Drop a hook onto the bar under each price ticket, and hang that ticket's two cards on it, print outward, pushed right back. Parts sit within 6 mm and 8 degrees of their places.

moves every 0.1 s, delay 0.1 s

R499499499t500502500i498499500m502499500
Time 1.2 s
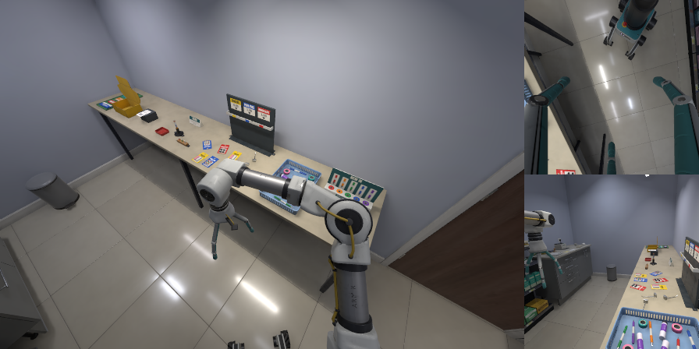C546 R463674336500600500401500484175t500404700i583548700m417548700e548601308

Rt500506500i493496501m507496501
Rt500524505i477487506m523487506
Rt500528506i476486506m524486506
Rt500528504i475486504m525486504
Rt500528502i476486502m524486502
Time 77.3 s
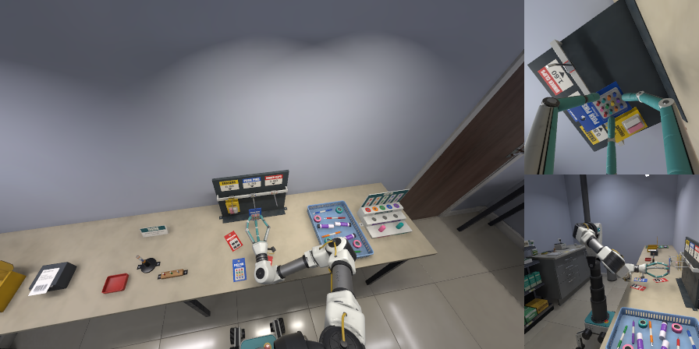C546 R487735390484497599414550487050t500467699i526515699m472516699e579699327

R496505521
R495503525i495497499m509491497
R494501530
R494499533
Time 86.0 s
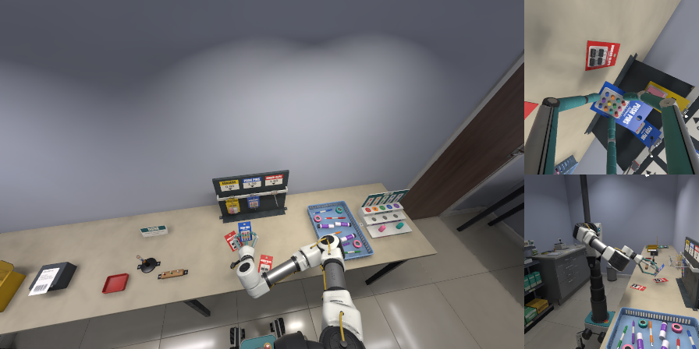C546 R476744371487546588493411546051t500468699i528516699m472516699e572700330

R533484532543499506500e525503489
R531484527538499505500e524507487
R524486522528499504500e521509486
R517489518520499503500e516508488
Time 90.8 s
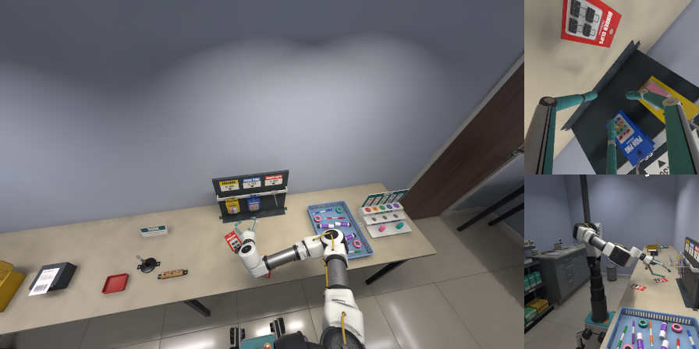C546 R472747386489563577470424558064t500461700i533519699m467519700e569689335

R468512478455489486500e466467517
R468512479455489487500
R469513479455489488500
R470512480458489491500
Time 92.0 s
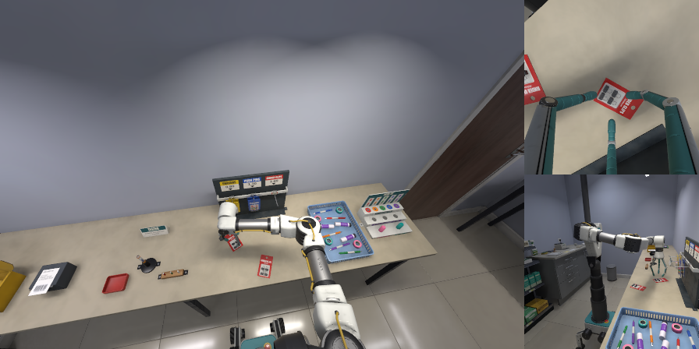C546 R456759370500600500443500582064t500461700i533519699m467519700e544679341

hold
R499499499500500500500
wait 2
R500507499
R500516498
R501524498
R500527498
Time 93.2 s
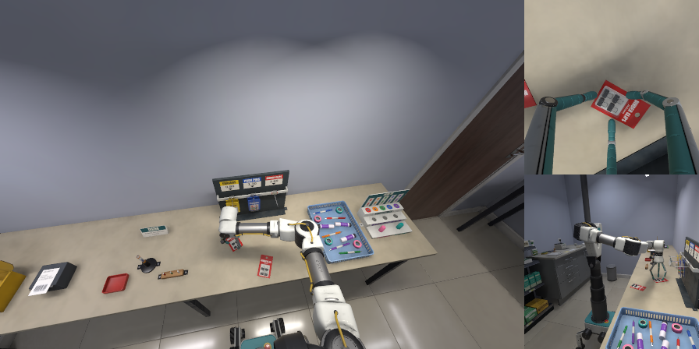C546 R457769369500600500443500582064t500461700i533519699m467519700e543684339

R499502499
hold
hold
hold
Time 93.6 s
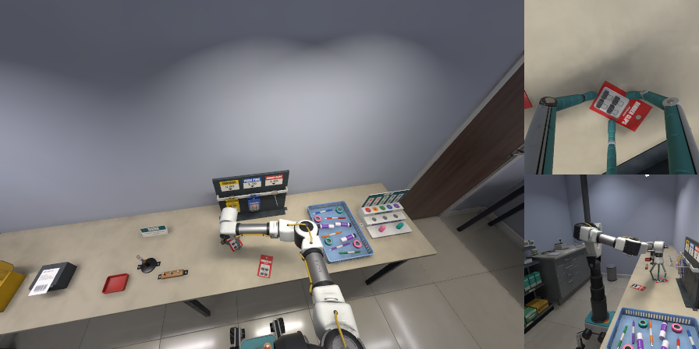C546 R456771369500600500443500582064t500461700i533519699m467519700e543684339

hold
Rt500506500i496498500m504497500
hold
Rt500506500i496498501m505497500
Rt500506500i496498501m505497500
Rt500501500i496497500m501500500
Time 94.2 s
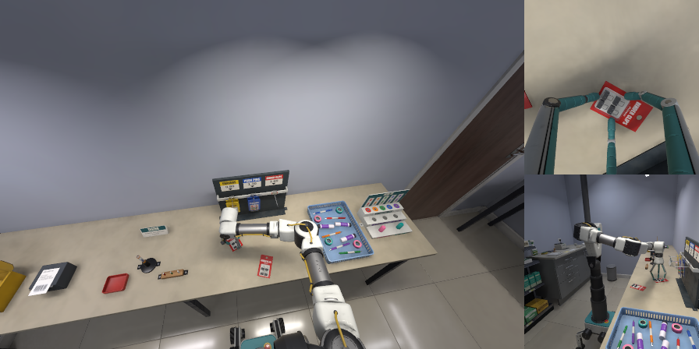C546 R457771369500600500443500582054t500468700i530517700m471517700e543684339

Rt500503499i496497499m504498499
Rt500507498i491495497m510495497
Rt500510498i489494497m512493497
R500494499501500500500i489494497
R502485499503500500500t500508498
R508474501509502501500t500507498i489494497
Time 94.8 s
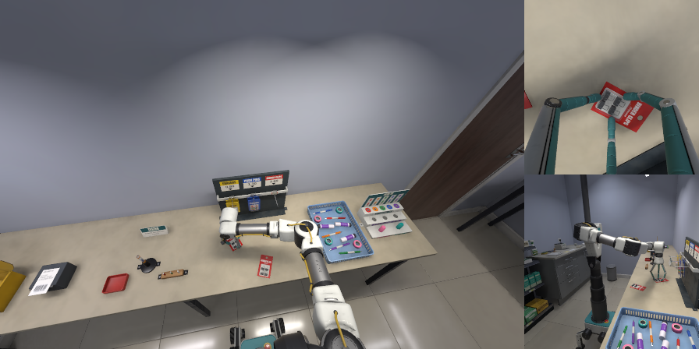C546 R457770369500600500443500582050t500470699i528516699m472516699e543684339

R517464503519504503500
R528460505529506505500
R537461506537508508500
R544467506542509510500
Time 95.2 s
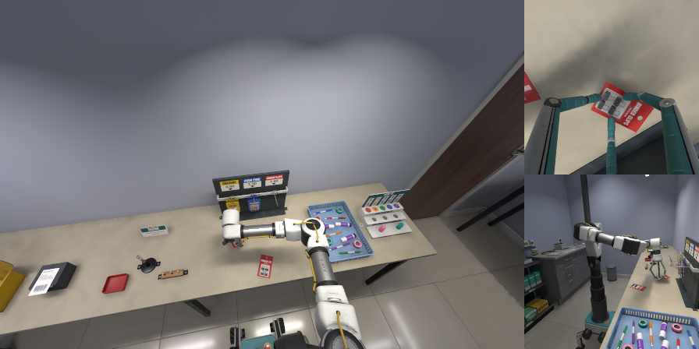C546 R462760372497598520446481582050t500470699i528516699m472516699e557680340

R548473506544510513500e567512482
R552478505545509514500i489495498m512495498e566521476
R555481505545509516500e565528469
R558484505545508517500e564532463
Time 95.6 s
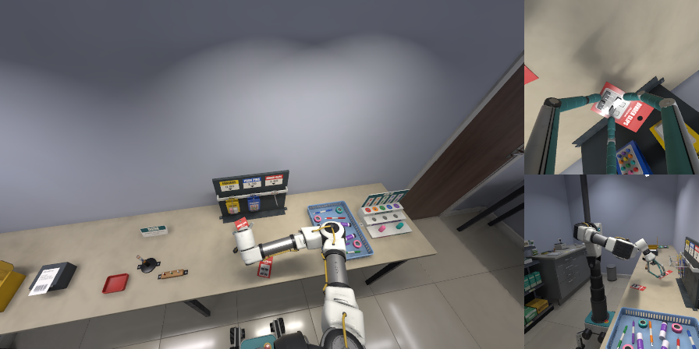C546 R477751378490578562459440569050t500470699i528516699m472516699e576685334

R562486506545508518500e563532458
R567486506545506519500e562527454
R571486507543505519500e560520452
R570486507540503518500t500506499i488496497m512494497e554510456
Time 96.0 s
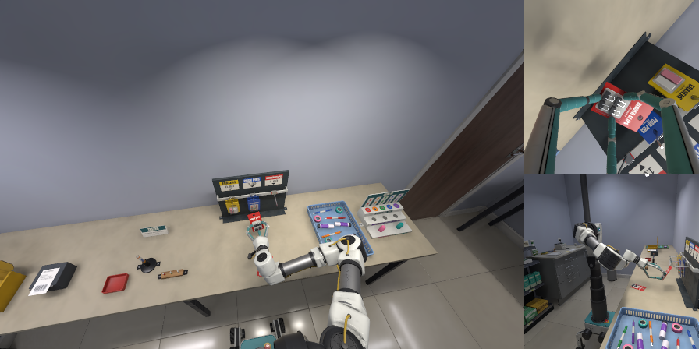C546 R495744383486539591480409536050t500470699i528516700m472516700e594694321

R566485509534501516500e545502462
R554486511527500513500e534497472
R538488513518500509500e522494483
R522491512511500506500
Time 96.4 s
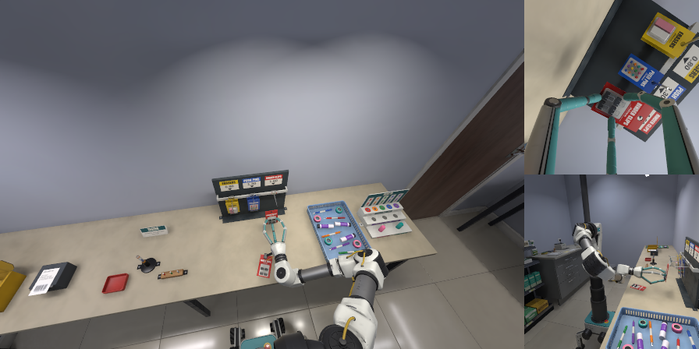C546 R514737387484503599497400503050t500470699i528517699m472516700e605694312

R511493508506500503500
hold
hold
R500498500
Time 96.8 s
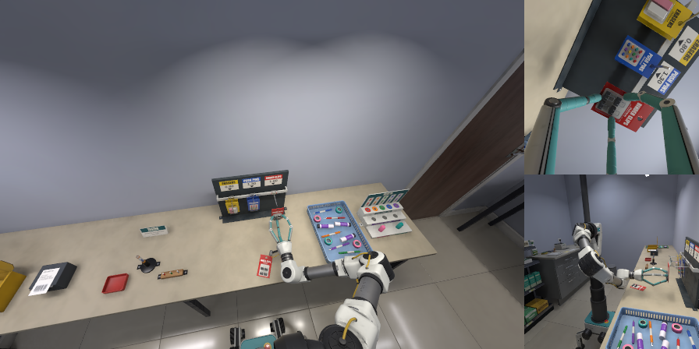C546 R518735390484496599501400496050t500470699i528517699m472516700e607693311

hold
hold
hold
R498499506501501500500m513496497
R496499512501502500500
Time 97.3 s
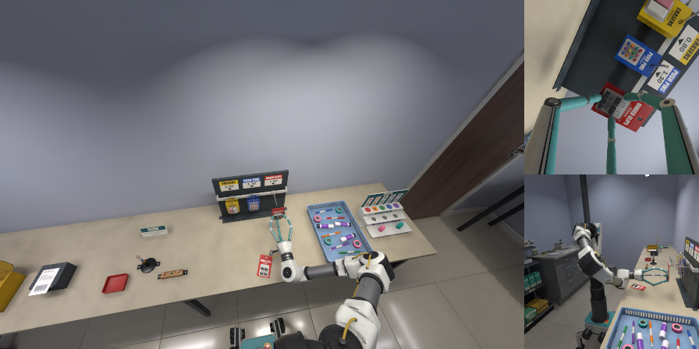C546 R518735390484496599501400496050t500470699i528517699m472516700e606694311

R496499516
R496500517
R496502517
R496504518
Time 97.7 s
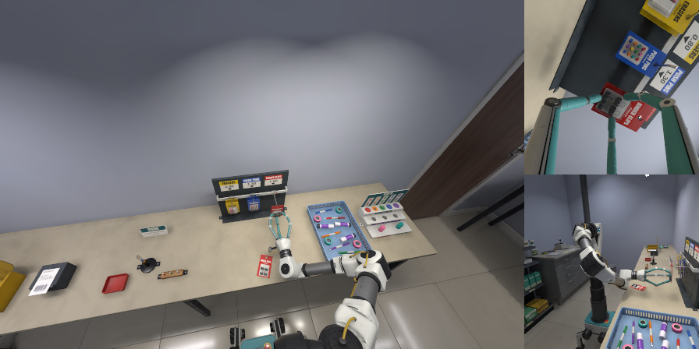C546 R518735396486495599501400495050t500471699i528517699m472517700e604694313

R495504521e492499508
R495502525e491498509
R494500529e489497511
R494500533e489497511
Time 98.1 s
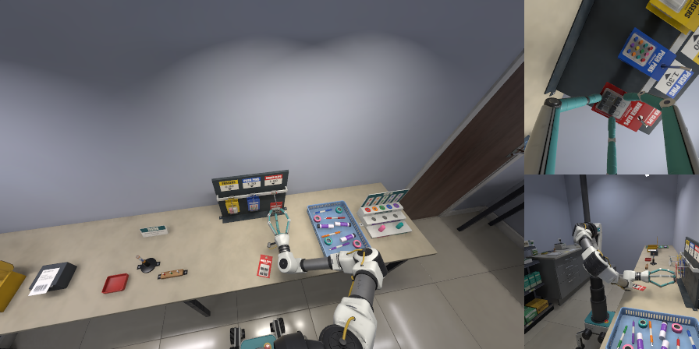C546 R517737402486495599501400495050t500471699i528517699m472517700e602694314

R494499533e489497510
R494499530e489498509
R495499523e492498507
R496499516
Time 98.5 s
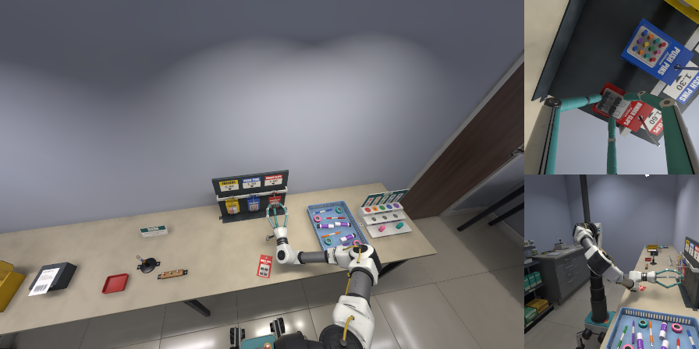C546 R515737413486495599501400495050t500471699i528517699m472517700e598694318

R497499510
R498498507
hold
hold
